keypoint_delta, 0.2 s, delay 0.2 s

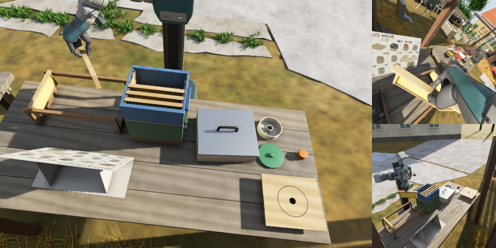R -361 635 661, -1 100 0, -87 -1 -49, 6, tips 15 32 124, 16 60 125, 7 45 63, -10 43 56, -22 41 51. Base. Camera 1052, 4 87 49, 100 -5 0

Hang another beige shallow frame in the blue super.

R587490490494500502512501498t501510497i501490497m500500500r500500500l501499501 B500500500
